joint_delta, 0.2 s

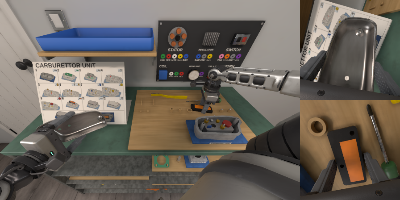R joints 100 96 -115 97 -93 75 -44, 318 -534 26, 0 0 -100, 72 -70 0, 54. L joints 94 48 -128 129 -36 -42 -142, 446 45 135, 71 -68 -20, -25 3 -97, 89. Torso joints 406. Base. Head -33 40. Camera 111 -46 449, 64 -42 -64, -54 -84 0

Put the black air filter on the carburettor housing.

R500500500500500501499497 L500500500500499499500490
